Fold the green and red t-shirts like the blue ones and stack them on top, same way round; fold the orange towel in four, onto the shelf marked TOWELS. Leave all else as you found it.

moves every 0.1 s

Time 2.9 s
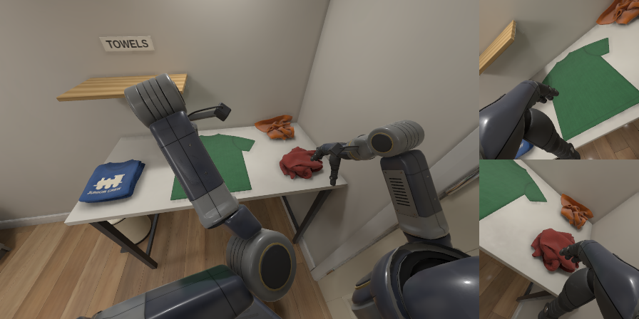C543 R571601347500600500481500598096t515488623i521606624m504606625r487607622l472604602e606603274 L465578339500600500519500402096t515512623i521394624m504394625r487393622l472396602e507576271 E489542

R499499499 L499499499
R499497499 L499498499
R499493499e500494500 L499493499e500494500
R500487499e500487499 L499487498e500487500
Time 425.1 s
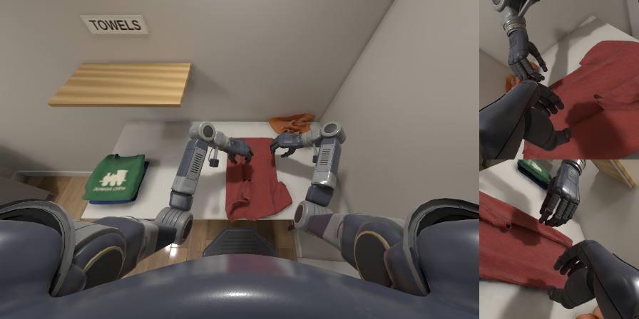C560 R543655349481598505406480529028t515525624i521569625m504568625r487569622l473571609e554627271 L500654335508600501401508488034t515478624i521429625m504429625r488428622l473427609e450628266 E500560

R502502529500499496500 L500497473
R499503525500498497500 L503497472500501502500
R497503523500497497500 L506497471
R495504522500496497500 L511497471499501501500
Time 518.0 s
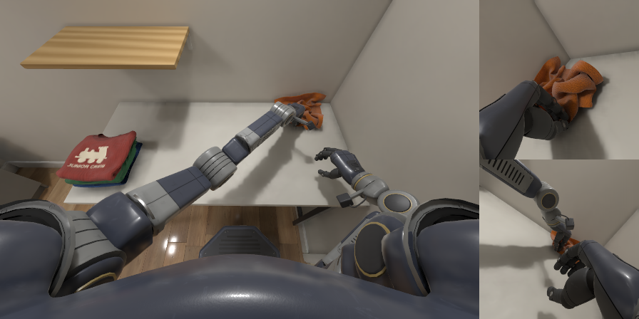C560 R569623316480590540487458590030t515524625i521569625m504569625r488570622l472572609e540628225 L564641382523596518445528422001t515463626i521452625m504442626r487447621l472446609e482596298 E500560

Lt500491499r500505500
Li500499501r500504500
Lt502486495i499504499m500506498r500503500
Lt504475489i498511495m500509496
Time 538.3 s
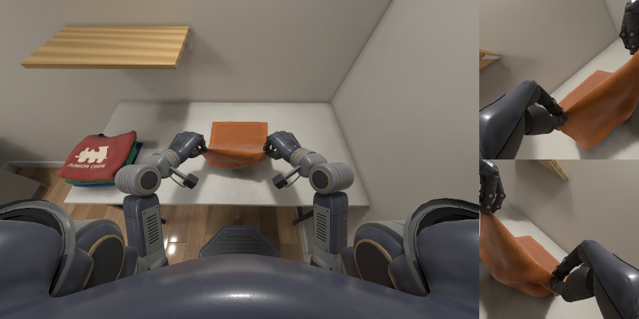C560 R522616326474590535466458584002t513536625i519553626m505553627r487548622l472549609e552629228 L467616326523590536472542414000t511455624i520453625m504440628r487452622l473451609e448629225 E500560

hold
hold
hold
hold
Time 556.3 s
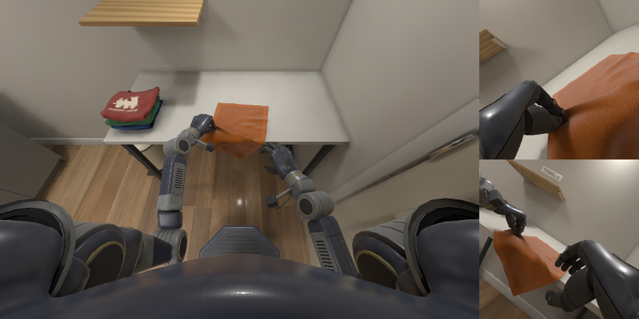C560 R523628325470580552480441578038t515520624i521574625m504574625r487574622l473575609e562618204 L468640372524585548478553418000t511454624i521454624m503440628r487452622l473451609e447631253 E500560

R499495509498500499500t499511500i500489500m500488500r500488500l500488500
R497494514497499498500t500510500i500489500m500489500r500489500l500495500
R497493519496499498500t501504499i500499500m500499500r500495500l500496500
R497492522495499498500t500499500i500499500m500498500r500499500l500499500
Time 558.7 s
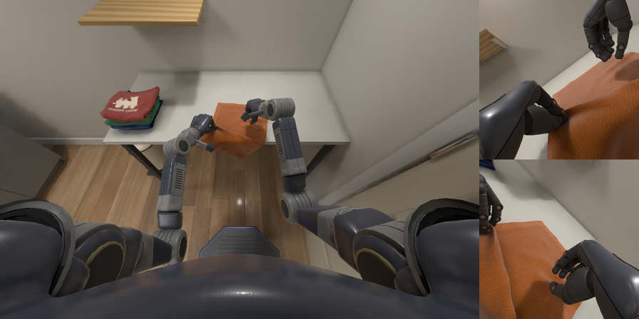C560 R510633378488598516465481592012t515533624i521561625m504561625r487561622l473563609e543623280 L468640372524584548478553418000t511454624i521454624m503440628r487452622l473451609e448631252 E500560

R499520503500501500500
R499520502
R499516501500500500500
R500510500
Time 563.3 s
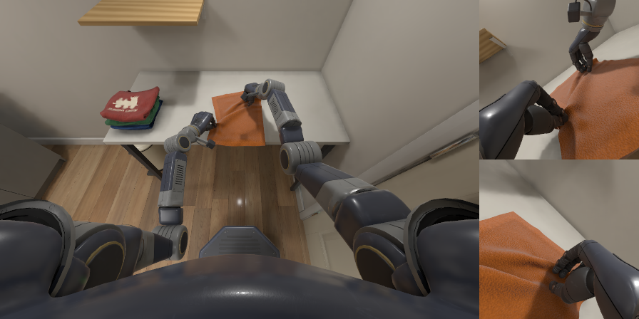C560 R509640416486597520463476590021t515530625i521566626m504566627r487559623l470564611e541597307 L468639374524584548478553418000t511454624i521454624m503440628r487452622l473451609e448631255 E500560

R501485494501499500500t500471500i500528499m500528499r500533499l501526500 L500499495
R502483491502499502500t500479499l502519498 L500499494
R503483488503500503500t500490499l503509498 L500499493
R504484486504501504500l501506498 L500499493
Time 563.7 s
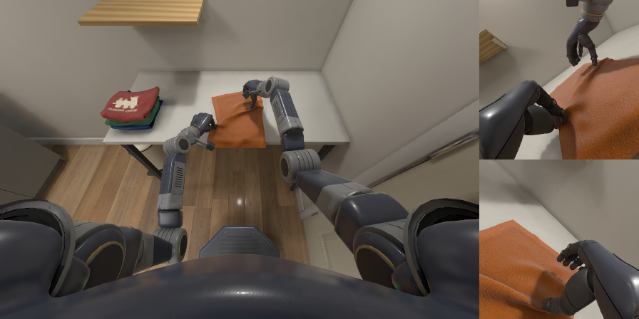C560 R509633413483596524464472589069t515504625i521589625m504589625r487589622l472588610e542603303 L468639372524584548478553418000t511454624i521454624m503440628r487452622l473451609e448631253 E500560

R504486484504500505500t500499500 L500499494
R503489485503500504500 L500499495
R502493488502500503500
R501496492 L500500498
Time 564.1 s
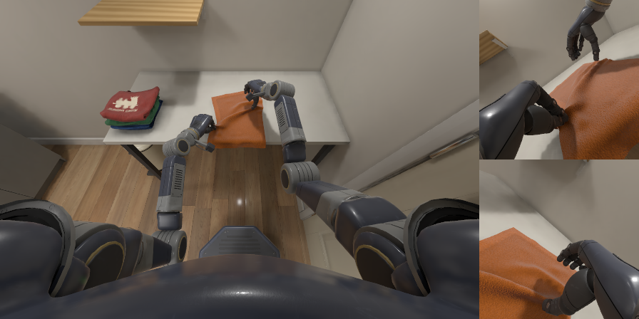C560 R510630407478594528466466588070t515504625i521589625m504589625r487589622l473590609e543610297 L468639371524584548478553418000t511454624i521454624m503440628r487452622l473451609e447631251 E500560

hold
hold
R500499499
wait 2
R500499498501500500500 Lt506481492i499506497m501509495r499495501l498495501
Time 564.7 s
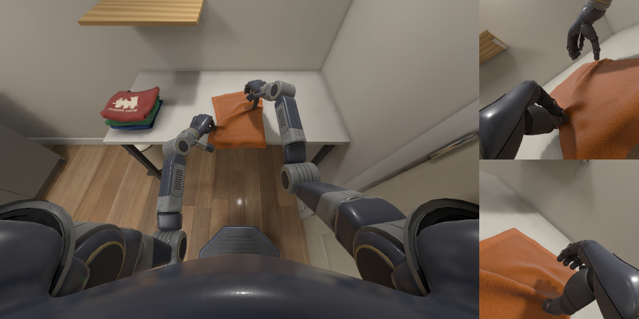C560 R511629407478594527466466588070t515504625i521589625m504589625r487589622l473590609e543610297 L468639371524584548478553418000t511454624i521454624m503440628r487452622l473451609e447631251 E500560

R500498496502500501500 Lt505509501i501484503m501491499r499477503l495481503
R501497492502500502500 Lt504534502i501462503m501477499r497462501l498464500
R502496488503500502500 L500499498t504540501i501464501m501472498r500466499l501466498
R503495484504500503500 Lt502536499i499476499r502480497
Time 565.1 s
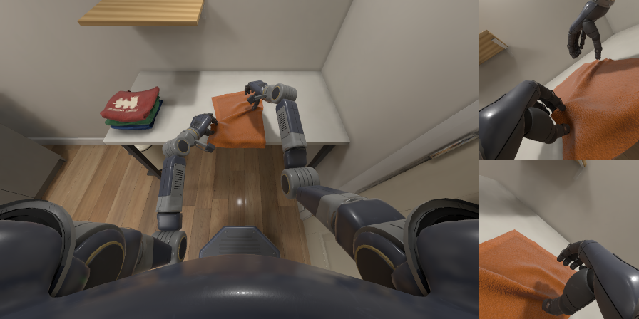C560 R511628404476592531467463586070t515504625i521589625m504589625r487589622l473590609e544613293 L468639371524584548478553418039t515476626i522424628m504420627r485419624l470419611e447631251 E500560

R504495479504499504500 L500500498t501524497i499486497r503491498l503492498
R505496476504499504500 Lt500521498i499493499
R505497475505500504500 Lt499520498r500498500
R505497472505500504500 L500501498500500500500t499519498l501499500
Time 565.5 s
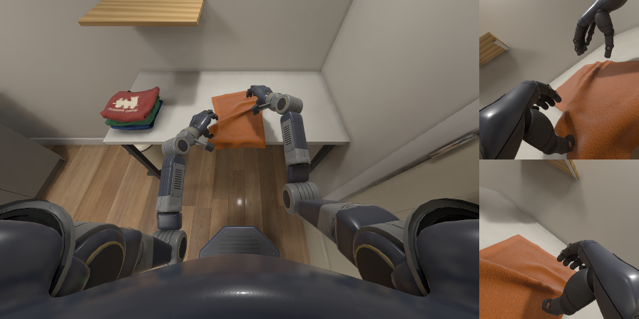C560 R513626395471588537468455583070t515504625i521589625m504589625r487589622l473590609e545621283 L468638371524584548478553418065t516490624i521411625m504410625r488410622l472411609e447631252 E500560

R506498469505500504500 L500499497501501499500t499518498m500501500
R507498465506499505500 L500495496502501498500t499516498l500498500
R507498462507499505500 L499489496503501498500
R507498461507499505500 L499486496503501498500t499507499
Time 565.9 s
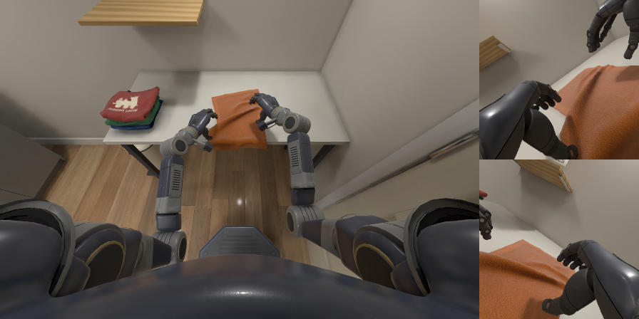C560 R515625381465582545471445578070t515504625i521589625m504589625r487589622l473590609e548628267 L468635370527582550478556420081t515506622i521411625m504411625r487410622l473410609e447631251 E500560

R507499462506499504500 L500484496503501498500t500498501
R506500466506499504500 L500487493504502497500t500490502
R505501470506499504500 L500491489504503496500t500489502
R505502473505499504500 L499494483504504495500t500491501
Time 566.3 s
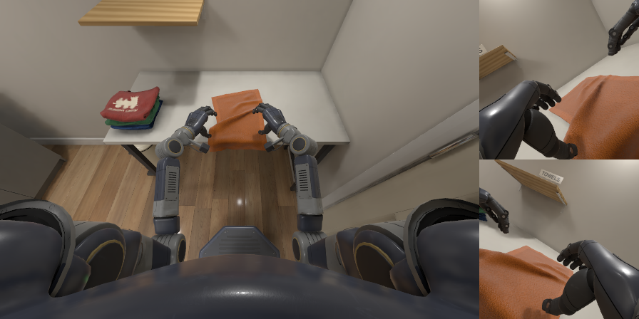C560 R518625366459575552474436572070t515504625i521589625m504589625r487589622l473590609e551631250 L468629367531578553478561424075t515500624i521411625m504411625r487410622l473410609e447631248 E500560

R504503474505499504500 L498495478505505494500
R504504476505499504500 L498496474505505495500
R503504477505499504500 L499497472505504495500
R503505479505498503500 L499498474505504495500
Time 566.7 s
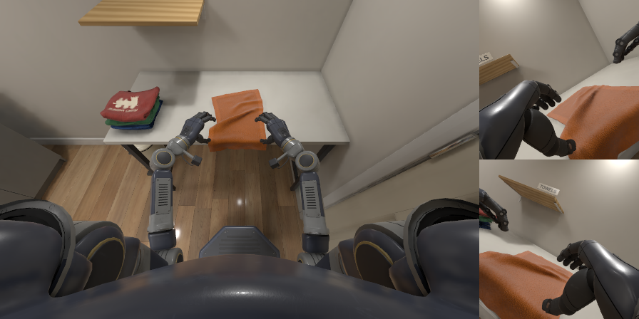C560 R520626356454568557477429567070t515504625i521589625m504589625r487589622l473590609e552631236 L468627357541572556478568430070t515496624i521411625m504411625r487410622l473410609e447631238 E500560

R503506481505498503500 L499499477505504495500
R503508483505499503500 L499503480505503496500
R502511484504500502500 L500509483505502497500
R501515485504500502500 L500515484506501497500
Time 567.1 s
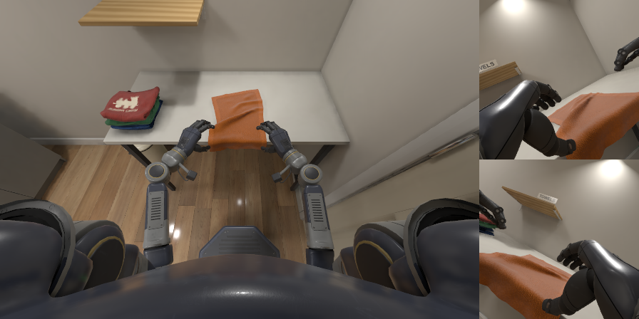C560 R521630349451562561479424561070t515504625i521589625m504589625r487589622l473590609e552629227 L468629348548564560480574436070t515496624i521411625m504411625r487410622l473410609e448629228 E500560

R500519486505500502500 L500520485506500498500
R501520488505500502500 L500523488506500498500
R501519491505500501500 L500522492506500498500
R501517495504500501500 L500519495505500498500
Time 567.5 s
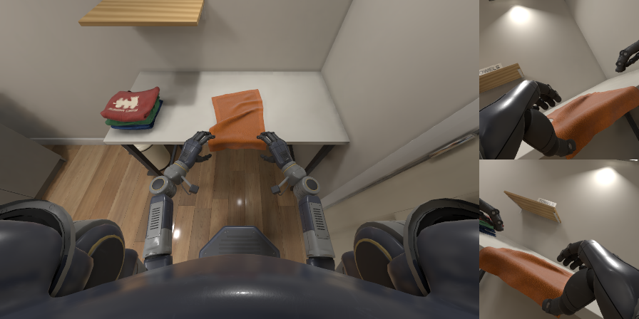C560 R521638344449557565482419556070t515504625i521589625m504589625r487589622l473590609e552627221 L468638344550557565482580443070t515496624i521411625m504411625r487410622l473410609e449628222 E500560

R500514498 L500515498
R500511501 L500512501501500500500
R500510502 L500510502
R500509504 L500509503
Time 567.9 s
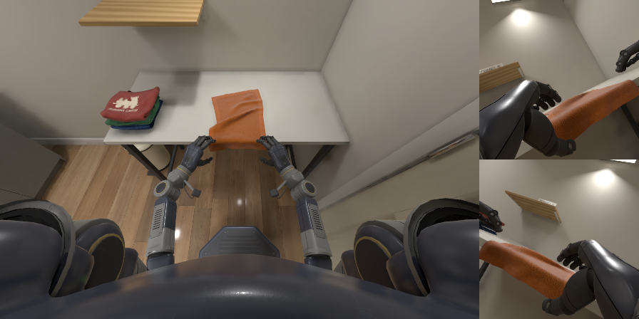C560 R521643344449555566482418554070t515504625i521589625m504589625r487589622l473590609e551628222 L468644344550555567483582445070t515496624i521411625m504411625r487410622l473410609e449628223 E500560

R500508505 L500507505
R500505504 L500505505
R500503503 L500503503
hold
